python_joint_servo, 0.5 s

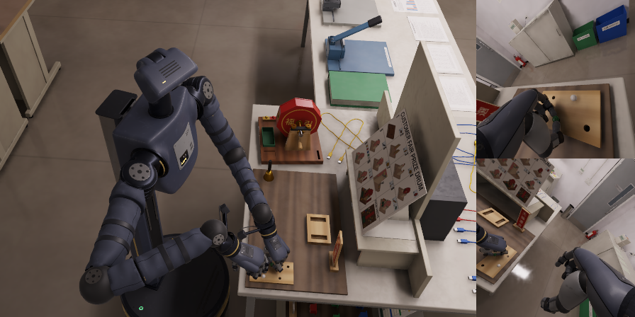R joints 73 82 -67 131 71 -66 37, 449 -293 323, -1 0 -100, 97 25 0, 46, tips 15 5 125, 15 88 125, 6 44 74, -10 40 66, -21 39 59. L joints 24 6 -55 86 10 -61 21, 480 -78 16, 0 0 -100, -81 58 0, 2, tips 18 -34 106, 18 -58 107, 7 -44 66, -9 -40 59, -21 -40 54. Torso joints 755. Base. Camera 620 -974 1535, -21 66 -73, 95 32 2
right.servo_j([1.275, 1.437, -1.168, 2.281, 1.245, -1.148, 0.644])
right.gripper.move(0.046)
right.move_thumb(0.015, 0.005, 0.125)
right.move_index(0.015, 0.088, 0.125)
right.move_middle(0.006, 0.044, 0.074)
right.move_ring(-0.010, 0.040, 0.066)
right.move_little(-0.021, 0.039, 0.059)
left.servo_j([0.421, 0.101, -0.958, 1.502, 0.183, -1.056, 0.370])
left.gripper.move(0.002)
left.move_thumb(0.018, -0.034, 0.106)
left.move_index(0.018, -0.058, 0.107)
left.move_middle(0.007, -0.044, 0.066)
left.move_ring(-0.009, -0.040, 0.059)
left.move_little(-0.021, -0.040, 0.054)
torso.move(0.755)
base.move(0.000, 0.000, 0.000)

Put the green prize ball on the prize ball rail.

right.servo_j([1.275, 1.436, -1.167, 2.283, 1.244, -1.150, 0.645])
left.servo_j([0.391, 0.197, -0.889, 1.772, 0.201, -1.237, 0.417])
left.gripper.move(0.000)
left.move_thumb(0.017, -0.036, 0.105)
left.move_index(0.019, -0.055, 0.106)
left.move_middle(0.007, -0.044, 0.064)
left.move_ring(-0.010, -0.042, 0.057)
left.move_little(-0.021, -0.041, 0.053)
